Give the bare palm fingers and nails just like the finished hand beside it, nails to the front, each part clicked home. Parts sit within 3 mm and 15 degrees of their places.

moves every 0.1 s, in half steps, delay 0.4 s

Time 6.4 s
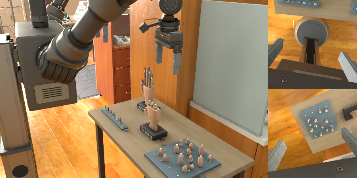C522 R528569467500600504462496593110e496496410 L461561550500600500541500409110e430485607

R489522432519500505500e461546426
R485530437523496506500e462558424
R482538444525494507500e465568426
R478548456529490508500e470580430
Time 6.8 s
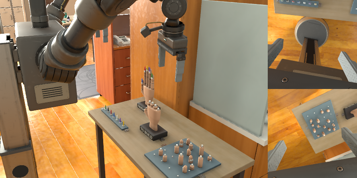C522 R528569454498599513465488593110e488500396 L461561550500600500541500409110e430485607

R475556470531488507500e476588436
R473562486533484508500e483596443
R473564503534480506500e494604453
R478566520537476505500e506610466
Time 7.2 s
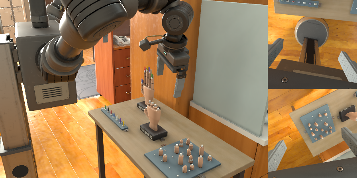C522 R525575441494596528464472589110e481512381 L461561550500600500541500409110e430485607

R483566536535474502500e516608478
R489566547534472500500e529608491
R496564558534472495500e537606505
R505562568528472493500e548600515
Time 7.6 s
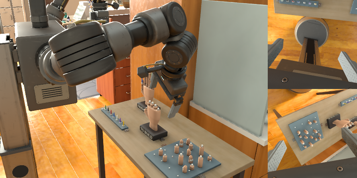C522 R520587437485586549457450575110e477532368 L461561549500600500541500409110e430485607

R509558576525472490500
R512554583519472488500e566572541
R513552588516470486500e570562553
R513546592512468483500e577546562
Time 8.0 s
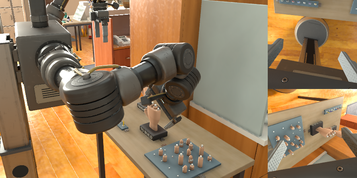C522 R518601446474572565444434551110e482554366 L461561550500600500541500409110e430485607

R511540591509466482500e577532570
R507536592506464479500e579514575
R507530586501462475500e575500580
R507528579497462473500e572484584
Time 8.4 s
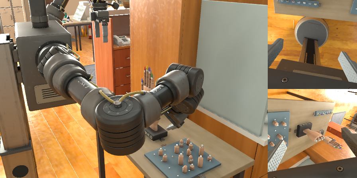C522 R520612463465564569431433527110e495570374 L461561549500600500541500409110e430485607

R508522571495462473500e567466584
R512520560491464471500e561458584
R516516549488464468500e549448582
R521512537486466467500e544442578
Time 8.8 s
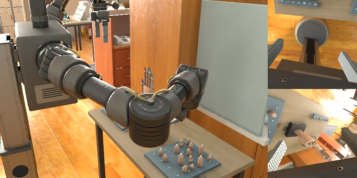C522 R522620481458566562418443505110e511574389 L461561550500600500541500409110e430485607

R526508527484468469500e537432573
R531504520484470469500e527430573
R538500512482472468500e520426569
R541492504481474470500e513426564
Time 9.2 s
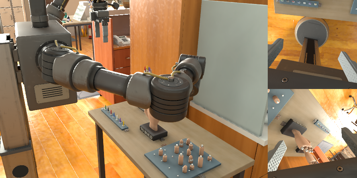C522 R524624493458578546410460484110e523566407 L461561550500600500541500409110e430485607

R544488497481476470500e506430553
R546484491482478472500e501432551
R543482488484482475500e496438545
R541480487483486477500e495446538
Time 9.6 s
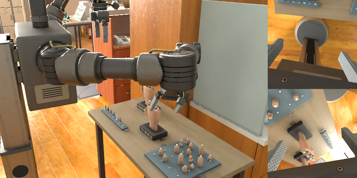C522 R531625498468590529408478468110e529552421 L461561550500600500541500409110e430485607

R539480486485488477500e492450533
R535480487488490481500e490456526
R530480488488490485500e491462520
R523484489491492488500e493472519
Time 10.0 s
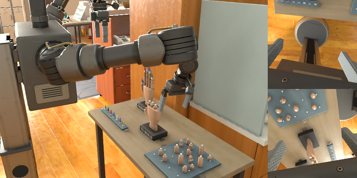C522 R540622497483598513411491455110e530538432 L461561550500600500541500409110e430485607

R518488492493496491500e495478515
R510494495
R504496499499500497500
hold
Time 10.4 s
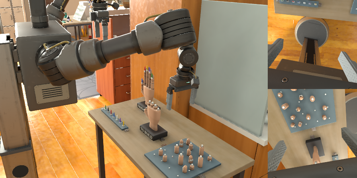C522 R547618494496600503414498449110e528529437 L461561550500600500541500409110e430485607

R498500499
hold
hold
R486522503500500500488 L501514509500486500496
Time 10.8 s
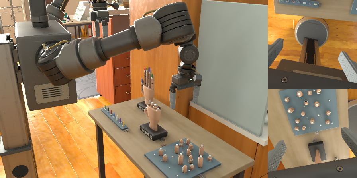C522 R550616493500600500415500447110e527527439 L461561550500600500541500409110e430485607

R469546508500500500461 L503530516500468500486
R455574511 L504550525500438500500
R450590514500500500460 L505564527500414500489
R448600513500500500468e518556519 L504570529500400500500e530538528
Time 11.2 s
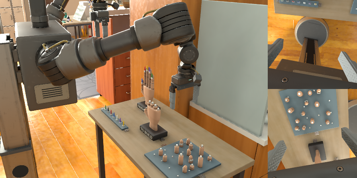C522 R549616493500600500415500447110e527527439 L461561550500600500541500409110e430485607

R448602513500500500469 L503572527500396500489e527536525
R449600511 L503570527500394500500e527536525
R449598511 L503568527500396500490e528540523
R456594510 L503570527500394500500e530542522
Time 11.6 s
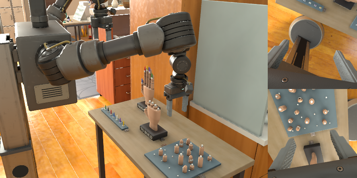C522 R542629495500600500415500447061e530534440 L462570554500600500572500431085e434490611

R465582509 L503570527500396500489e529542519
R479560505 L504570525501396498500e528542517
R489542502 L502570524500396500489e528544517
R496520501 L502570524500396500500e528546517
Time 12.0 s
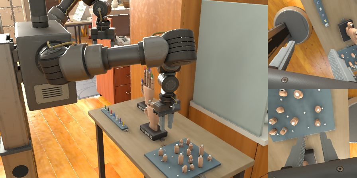C522 R531650497500600500415500447030e533547446 L463584559500600500600500497064e440498616

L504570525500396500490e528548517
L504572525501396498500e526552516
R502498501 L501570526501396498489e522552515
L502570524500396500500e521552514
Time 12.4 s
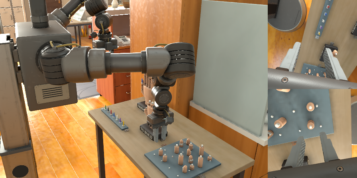C522 R527663498500600500415500447030e534557450 L463599564500600500577500564042e446507620

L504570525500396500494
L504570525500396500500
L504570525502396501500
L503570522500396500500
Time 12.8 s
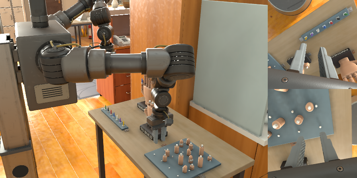C522 R526664498500600500415500447030e534558450 L464613569500600500515500599021e451517623

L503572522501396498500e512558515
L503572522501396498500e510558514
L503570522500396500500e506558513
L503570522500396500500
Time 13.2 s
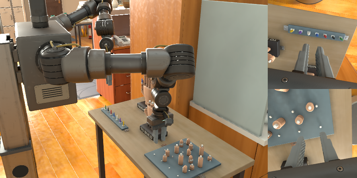C522 R526664498500600500415500447030e534558450 L465628574500600500445500584015e455529627

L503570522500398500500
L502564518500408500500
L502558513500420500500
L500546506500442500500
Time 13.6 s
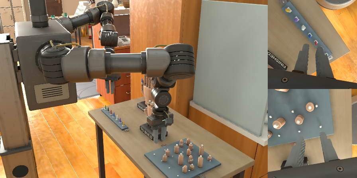C522 R526664498500600500415500447030e534558450 L465642579500600500403500525015e457541630

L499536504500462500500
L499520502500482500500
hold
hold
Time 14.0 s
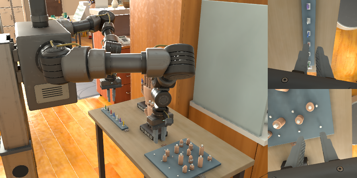C522 R526664498500600500415500447030e534558450 L466656583500600500408500462015e457554633

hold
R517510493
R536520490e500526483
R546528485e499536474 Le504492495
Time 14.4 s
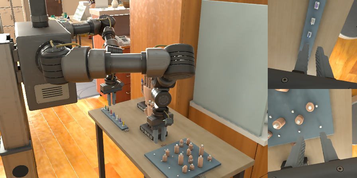C522 R526664498500600500415500447030e534558450 L466661583500600500416500446015e456559634

R543526486e499528480
R529514489e498514487
R510506497e499508496
hold
hold
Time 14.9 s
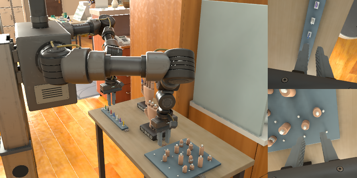C522 R532668497500600500415500447030e534562448 L466661583500600500416500446015e456558634

hold
R501500498
R501502498
R500514500
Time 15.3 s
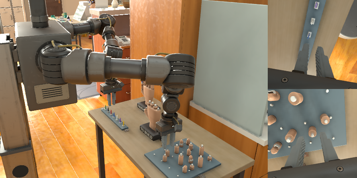C522 R536670496500600500415500447030e534564446 L466661583500600500416500446015e457558633

R497528501
R498530499
R500520500
R500510500
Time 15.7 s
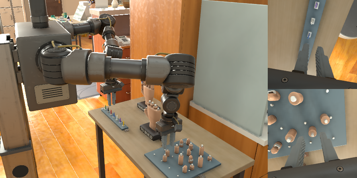C522 R536670495500600500415500447030e534564446 L466661583500600500416500446015e457558633

hold
hold
R500498500500500500470
hold
